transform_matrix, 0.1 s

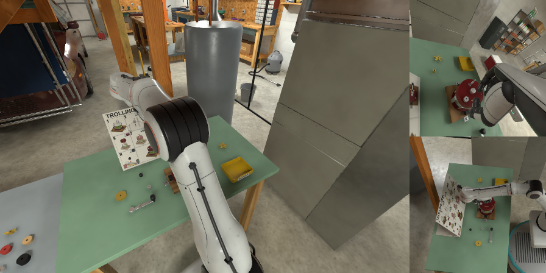R 579 -91 207, 0 -1 -100, -76 -65 0, 7, tips 24 46 155, 25 88 156, 9 61 106, -14 57 94, -31 56 84. Base. Camera 13 109 722, 64 -43 -63, -56 -83 0
matrix: 0.653 -0.757 0.001 0.579 -0.757 -0.653 -0.009 -0.091 0.007 0.005 -1.000 0.207; gripper: 0.007; thumb: 0.024 0.046 0.155; index: 0.025 0.088 0.156; middle: 0.009 0.061 0.106; ring: -0.014 0.057 0.094; little: -0.031 0.056 0.084
base: 0.000 0.000 0.000

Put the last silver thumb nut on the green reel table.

matrix: 0.396 -0.918 0.003 0.580 -0.918 -0.396 -0.003 -0.097 0.004 -0.002 -1.000 0.197; gripper: 0.006; thumb: 0.024 0.046 0.154; index: 0.025 0.087 0.156; middle: 0.009 0.062 0.106; little: -0.030 0.056 0.085
